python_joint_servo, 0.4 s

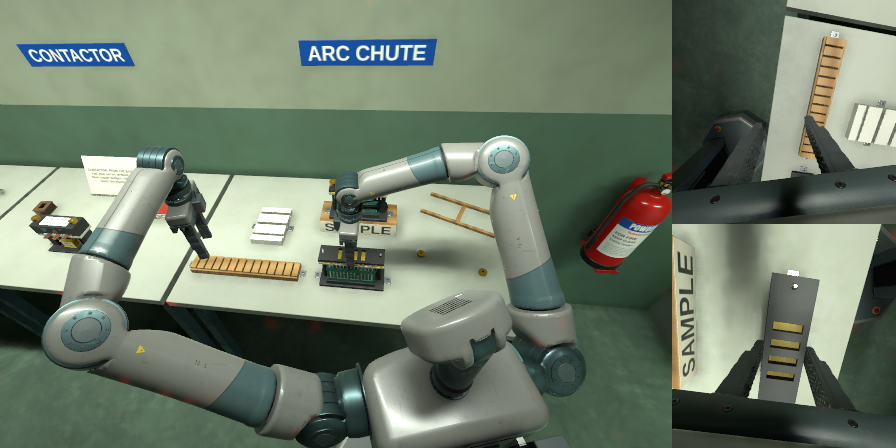R joints 132 2 -112 96 -48 71 6, 493 92 133, 0 0 -100, -95 31 0, 58. L joints -17 128 34 90 126 -101 -70, 498 483 278, 0 0 -100, 100 0 0, 60. Torso joints 566. Base. Camera -109 203 923, 68 -8 -73, -18 -98 -6
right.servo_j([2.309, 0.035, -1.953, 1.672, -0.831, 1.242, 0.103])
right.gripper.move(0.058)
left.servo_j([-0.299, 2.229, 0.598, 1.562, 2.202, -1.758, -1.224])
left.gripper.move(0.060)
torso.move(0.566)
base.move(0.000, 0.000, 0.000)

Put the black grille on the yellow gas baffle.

right.servo_j([2.307, 0.033, -1.954, 1.671, -0.831, 1.242, 0.103])
right.gripper.move(0.068)
